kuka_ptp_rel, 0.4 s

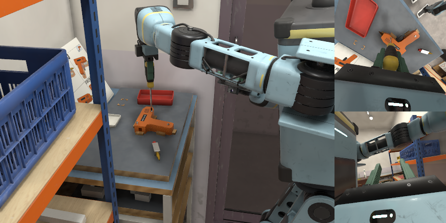R joints 6 19 -30 130 -58 42 -86, 259 10 1135, 6 87 48, 100 -9 3, 52. L joints 104 -9 -92 37 -86 92 -93, 566 -34 1072, -1 0 -100, -65 76 0, 29. Torso joints 508. Base. Camera 16 989 1571, 37 -79 -49, -91 -42 0

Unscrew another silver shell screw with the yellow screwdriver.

L: PTP_REL {A1 0.38, A2 1.95, A3 -0.61, A4 3.93, A5 0.37, A6 -0.55, A7 49.57}
L: GRIP(0.1)
